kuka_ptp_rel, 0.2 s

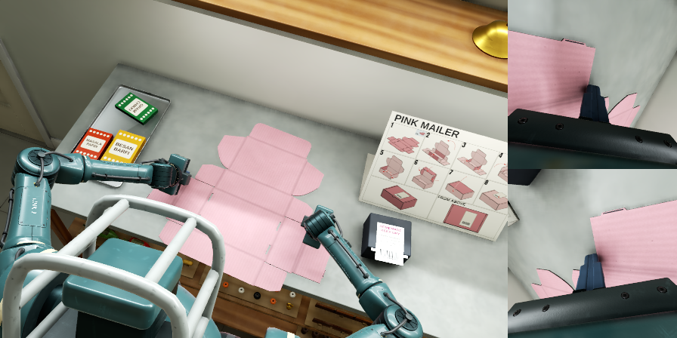R joints 56 44 -78 90 44 -64 -31, 555 -238 15, 43 -4 -90, -90 8 -43, 0. L joints 79 37 -113 86 40 -42 -14, 592 192 17, 59 -5 -81, 80 -7 59, 0. Torso joints 423. Base. Camera -66 -159 1186, 54 11 -84, 31 -95 7

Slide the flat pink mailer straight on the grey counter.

R: PTP_REL {A1 -0.12, A2 1.08, A3 -0.23, A4 1.25, A5 0.94, A6 0.74, A7 -1.95}
L: PTP_REL {A1 -0.64, A2 2.35, A3 0.23, A4 5.99, A5 -4.44, A6 -4.47, A7 6.11}
